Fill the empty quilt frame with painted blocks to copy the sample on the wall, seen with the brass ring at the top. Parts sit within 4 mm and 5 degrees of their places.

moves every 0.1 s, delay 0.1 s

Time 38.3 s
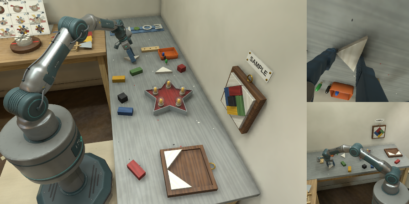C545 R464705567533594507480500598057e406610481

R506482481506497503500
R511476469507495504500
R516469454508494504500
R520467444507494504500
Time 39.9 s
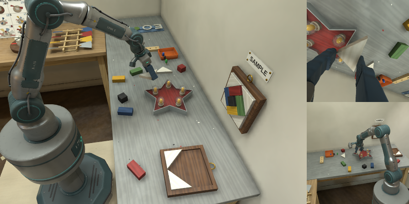C545 R499675478529594519453497588057e410566425

R525501434493495497500
R526500434493496497500
R526500434492496498500
R525501434492496498500
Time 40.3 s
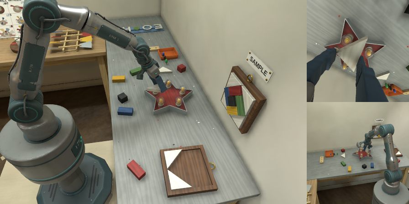C545 R509675451532594513447506585057e412565415

R525501433493496498500
R526500434493496498500
R526500434492496498500
R525501434492495498500
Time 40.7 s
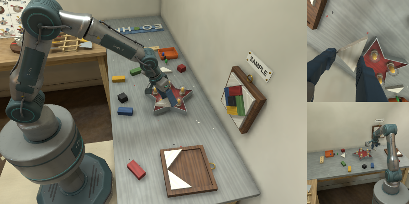C545 R520675424534594507442515580057e416566407

R525501434493495498500
R526502434493496499500
R526506434493496499500
R526510434494496500500
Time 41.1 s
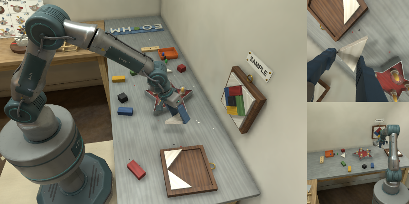C545 R531675397535594501437523574057e423569398

R525516435497495501500
R525520436500494502500
R524522436504494503500
R523522438507494505500
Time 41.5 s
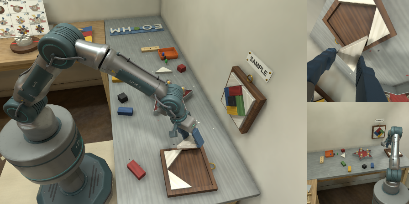C545 R541682370533594502430523568057e433578386

R521522443510493505500
R519520450511493505500
R514516463511495504500
R509513477509497503500
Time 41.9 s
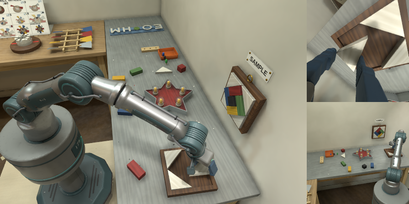C545 R550690347524595519422507562057e447599369

R504508490506498502500
R500504497
R499501501501500500500
hold
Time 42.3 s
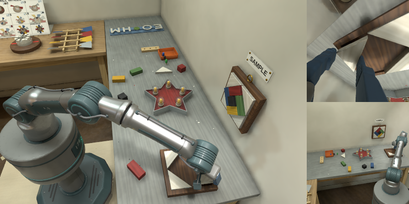C545 R552693343521594527421500561057e452613361

hold
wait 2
R499500502
R498500503
R498500503
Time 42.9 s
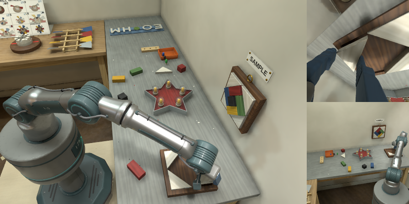C545 R552693343521594527421500561057e452613361

hold
hold
R499500501
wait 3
R499501501
R499502501
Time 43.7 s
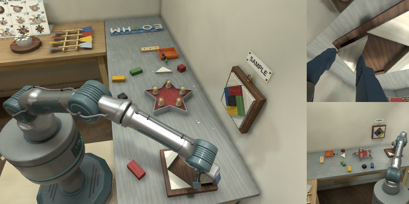C545 R551693344521594527421500561057e452612361

R500504501
R500506501
R499506501
R499506501
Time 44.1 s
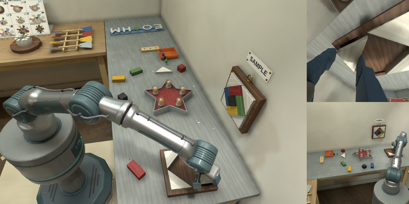C545 R552695344521594527421500561057e452614361

R499505501
R499506501
R499506501
R499506500
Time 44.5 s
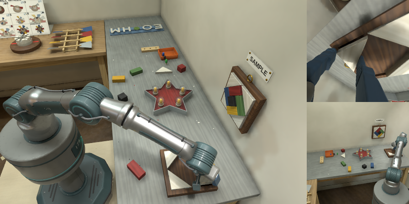C545 R552697344521594527421500561057e453614361

R500505500
R501505499
hold
R500503500
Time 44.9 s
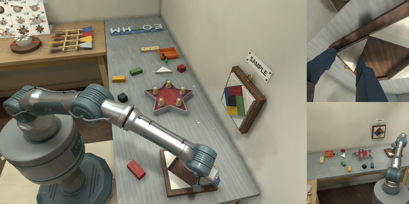C545 R552699343521594527421500561057e453616361

hold
hold
R499501501499500500514
R499501501499500500509
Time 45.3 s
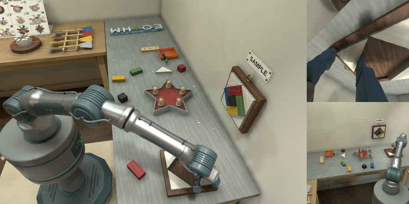C545 R553700343521594528421500561057e454617360

hold
hold
hold
hold
R499500500500500500505
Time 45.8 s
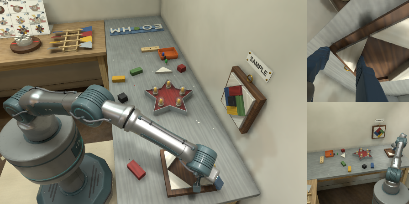C545 R553700343521594527421500561071e454617361

hold
R499500501
R498499502
R497498503
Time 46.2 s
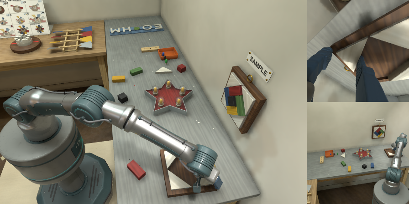C545 R553700343520594527421500561066e454617361

hold
hold
hold
R498496501
R498491502499499499500
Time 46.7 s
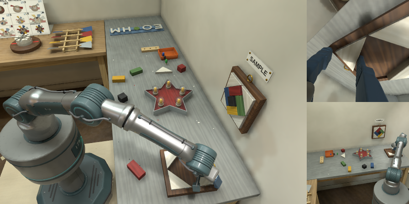C545 R552699344521594527421500561066e453616361

R498482506496498497500
R498476513492497496500
R495469526487492493500
R493467540483487492507
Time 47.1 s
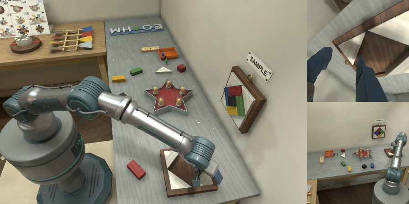C545 R552693346523595523419506559066e451608364

R490464555481482491500
R489465563481479492500
R488467567482478493500
R489471569485477495500
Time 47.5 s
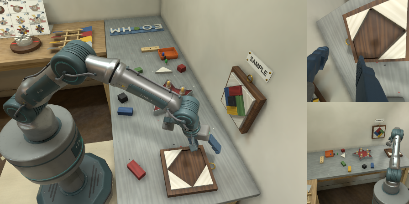C545 R549679366532595505410529534073e440586381

R488478570489476497500
R488486570492476499500
R487493570493475500500
R487498571495475500500
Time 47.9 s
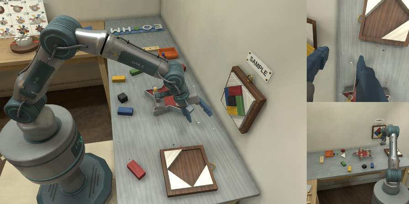C545 R544669395537593499407537497073e431575396

R487500571495475500500
R487501570496475500500
R488501570496475500500
R488501570496475500500
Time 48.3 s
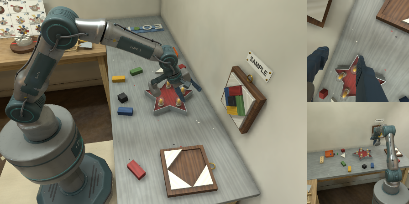C545 R539669424537593505415536461073e428574407

R487500571496475499500
R487501570496475498500
R487505570496475498500
R488510570496476498500
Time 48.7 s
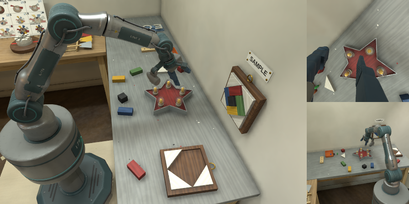C545 R534669454535593511435533431073e427575418

R487517570495476498500
R487521569494475497500
R487526569492475497500
R488528568490476497500
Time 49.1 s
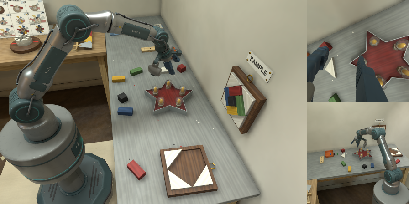C545 R529675483533593515465527410073e429581431

R488529566488478497500
R489528560488480497500
R491525547489484497500
R494522533490489497500
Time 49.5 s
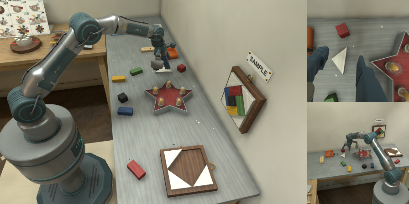C545 R524687511532594510497511401073e432596448

R497517518493494497500
R498513507
R499508500499499499500
R499504499
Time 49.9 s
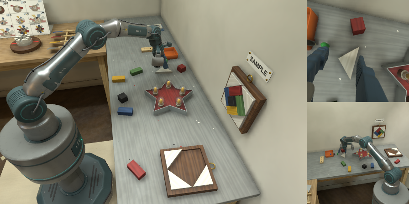C545 R523694520534594503508500400073e433605457

R499502500
hold
hold
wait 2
R499499497
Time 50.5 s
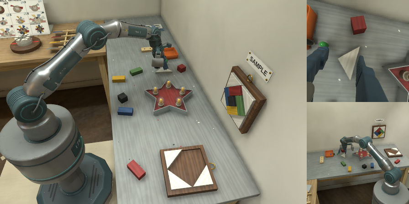C545 R523695520534594502508500400073e433606457

hold
hold
hold
R500502499
R499505498
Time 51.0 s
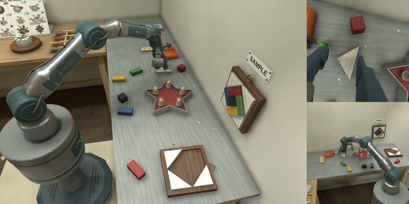C545 R523695520534594503508500400073e433605457

R498510498
R498515498501499500500
R498518500
R499517500
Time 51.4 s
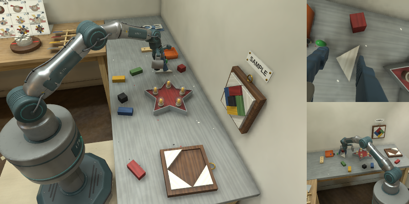C545 R523699520534594503509500400073e434606457

R498513501
R499507500500500500500
R499503500
hold
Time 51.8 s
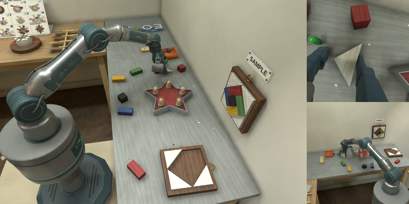C545 R522705520534594503509500400073e435609458

R499500499
R499499499500500500477
hold
hold
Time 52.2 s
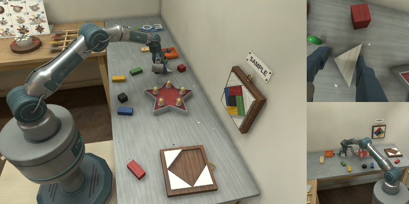C545 R522705520534594503509500400073e435609458

hold
hold
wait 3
R499496499
R499491498
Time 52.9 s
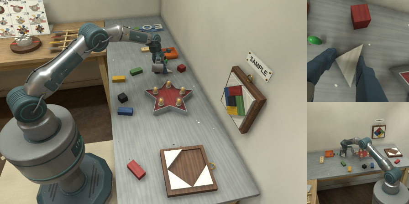C545 R522705520534594503509500400057e435609458

R500482493502500500500
R501475486504501501500
R504468472506503502500
R506465458507505502500
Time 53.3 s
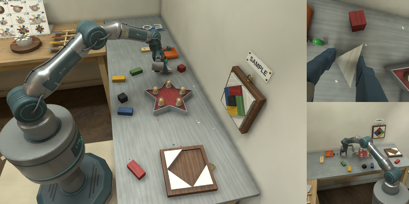C545 R523698518534594506509503400057e434604455

R509463444508506502500
R510463435508507501500
R511465431507508501500
R511467430505508501500
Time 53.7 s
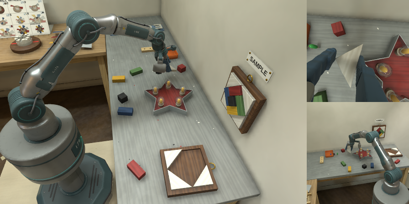C545 R527683497533593514500514401057e431588439

R511473430503509501500
R511479429501509500500
R511488429499509500500
R512495429498510500500
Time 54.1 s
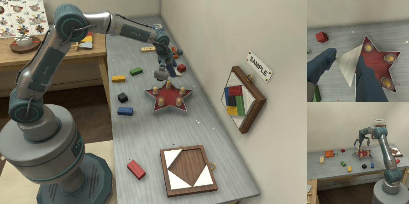C545 R531672468534593515488520403057e428577423

R512500429498510500500
R512500429499510500500
R511502429499510500500
R511505429498510500500
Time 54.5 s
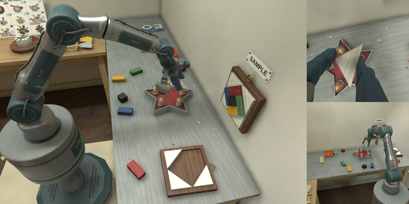C545 R537670439536593510475519405057e428574412

R511511429498510500500
R512516429498510500500
R512522429496510500500
R511525429495510501500
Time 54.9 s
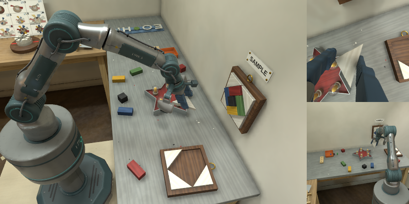C545 R542674409536593503462518409057e431576401

R511526429494510502500
R511526429493510502500
R510524434493510502500
R508522442493509502500
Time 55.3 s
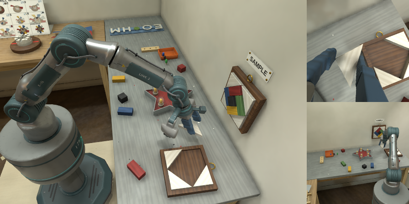C545 R547684380533594492449510414057e439583391

R506517457494507502500
R504514472495505502500
R502508487496503501500
R500505496
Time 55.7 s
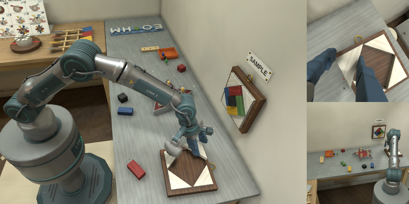C545 R549692360528594482440502420057e445591385

R499501500499500500500
hold
hold
hold
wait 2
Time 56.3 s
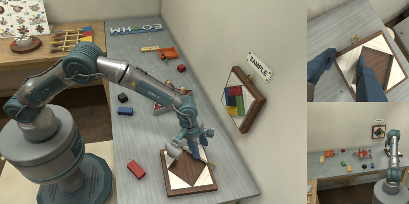C545 R550693359527594480440500420057e446592385

R499501502
hold
hold
R499500501
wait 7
R499502500
R498505500
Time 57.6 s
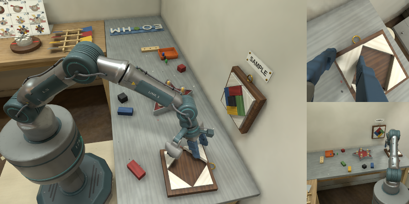C545 R550693360527594480440500420057e446592385

R498506500
R498506500
R498506500
R499506500
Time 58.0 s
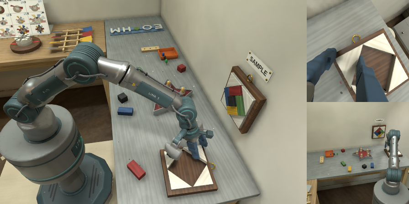C545 R549695359527594480440500420057e447593385

R499506501
R499506501
R499506501
R500505501
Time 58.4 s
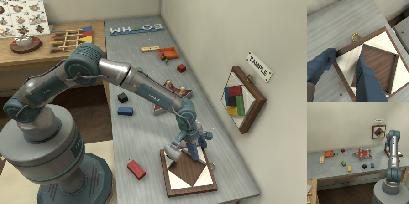C545 R549698360527594480440500420057e447594385

R501505502
R501504503
R500503502
hold
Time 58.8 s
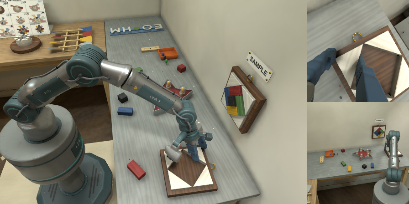C545 R550700360527594480440500420057e448595385

hold
hold
R499500501500501500515
R499500501500501500509
R500500501500500500500
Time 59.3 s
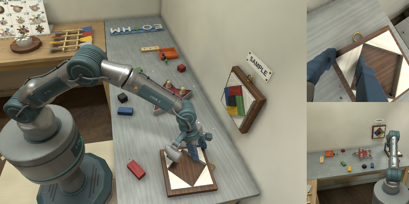C545 R550700360527594479439500421057e449595385

hold
hold
hold
R499500500
R498500499
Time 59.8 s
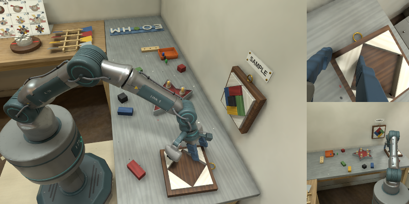C545 R550700360527594479439500421066e449595385

hold
hold
hold
R498496500
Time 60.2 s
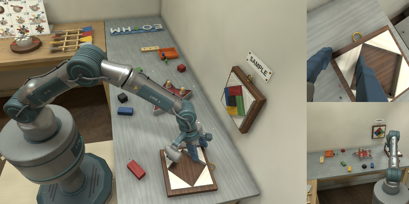C545 R550700360527594479439500421066e448595385

R498491500
R494484499501500499500
R488479498503500498500
R474475494504501497500
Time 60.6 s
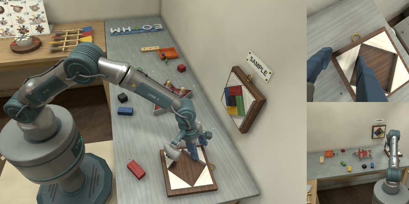C545 R548695359528594480439501421066e447593385

R460475491505501497486
R447477488505502497500
R440481486505503498500
R436491486504503500500
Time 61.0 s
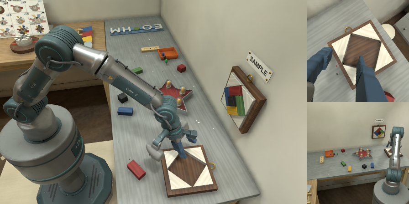C545 R531685355532594486438510422060e433578383

R435501485502503502500
R434510484499504503500
R434514484496505504500
R438515485495505505500
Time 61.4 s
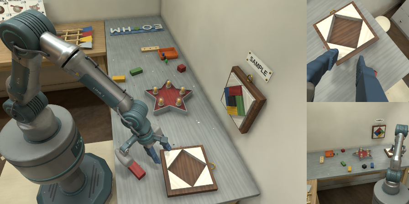C545 R504686349531594486434510426052e416567381

R446515486495505505500
R460513489495504504500
R473511493496502503500
R486507497497501502500
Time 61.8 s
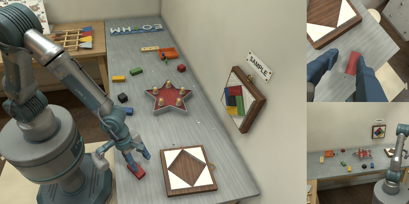C545 R485691343525594478429502429052e407562382

R494504499
hold
hold
hold
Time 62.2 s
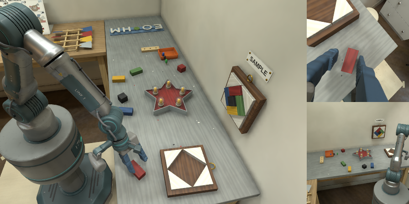C545 R483692343524594476429500430052e407562382

R499502500
R499505500
R498511500500501500500
R498516501500502500500
R499519501
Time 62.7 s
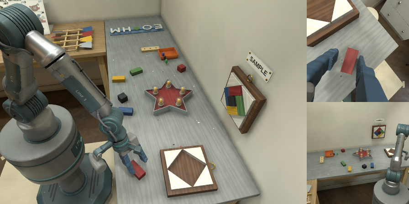C545 R482694343523594476428500430052e408563381

R500518502
R500513502
R500508502
hold
